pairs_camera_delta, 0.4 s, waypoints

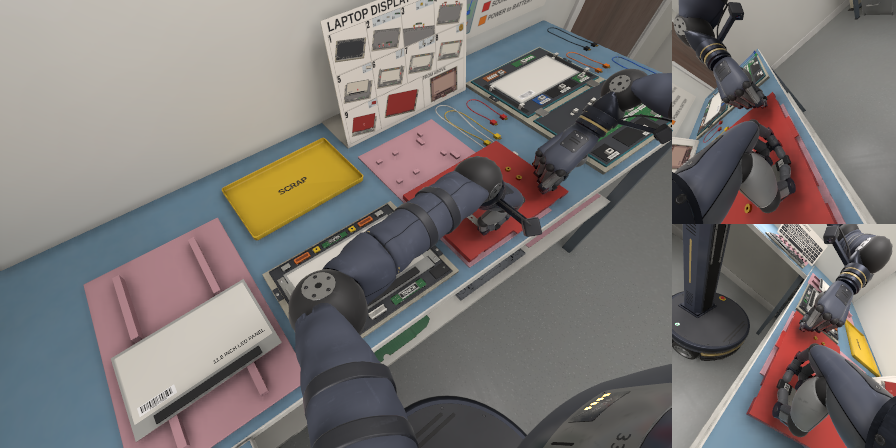R 469 -78 780, 4 58 81, -83 47 -29, 3, tips 18 34 106, 18 59 108, 7 44 63, -10 42 56, -22 42 51. L 324 6 730, 5 58 81, -83 47 -29, 3, tips 18 -34 106, 18 -59 108, 7 -45 63, -11 -43 56, -22 -42 51. Base. Camera 634, -5 -58 -82

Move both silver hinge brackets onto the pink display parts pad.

R: position x=+1 y=+10 z=+15 rotation rx=+0.2 ry=+0.3 rz=-0.2 grip=-3 thumb thumb_x=+0 thumb_y=+6 thumb_z=-3 index index_x=+1 index_y=-7 index_z=-4 middle middle_x=+0 middle_y=+0 middle_z=+0 ring ring_x=+0 ring_y=-1 ring_z=+0 little little_x=+0 little_y=+0 little_z=+0 | L: position x=+1 y=+10 z=+17 rotation rx=+0.5 ry=+0.1 rz=-0.3 grip=-3 thumb thumb_x=+1 thumb_y=-6 thumb_z=-3 index index_x=+1 index_y=+7 index_z=-4 middle middle_x=+0 middle_y=+0 middle_z=+0 ring ring_x=+0 ring_y=+0 ring_z=+0 little little_x=+0 little_y=+0 little_z=+0 | base forward=+0 left=+0 turn_left=+0.0
